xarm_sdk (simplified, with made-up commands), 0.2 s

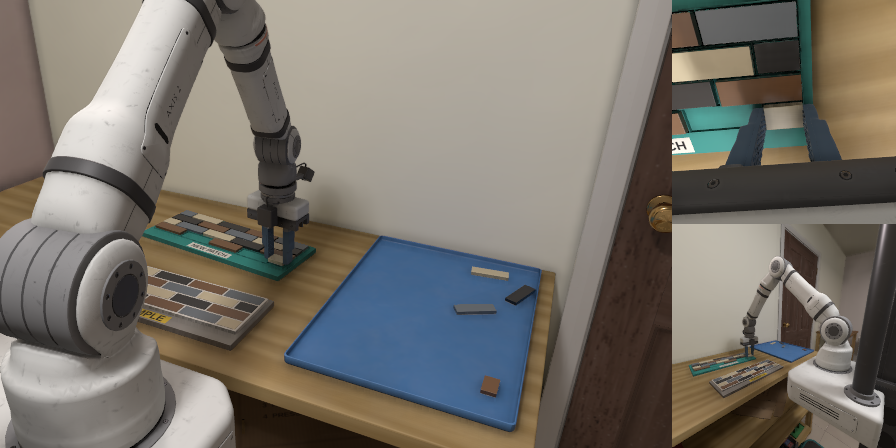R 592 70 32, 1 0 -100, -10 -99 0, 33. Base. Camera -263 -399 549, 84 34 -42, 39 -92 4
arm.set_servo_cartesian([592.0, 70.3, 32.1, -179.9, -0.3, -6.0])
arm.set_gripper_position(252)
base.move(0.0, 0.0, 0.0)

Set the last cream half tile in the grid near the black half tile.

arm.set_servo_cartesian([592.2, 70.4, 28.1, -179.9, -0.3, -6.0])
arm.set_gripper_position(3)
base.move(-0.1, 0.0, 0.0)
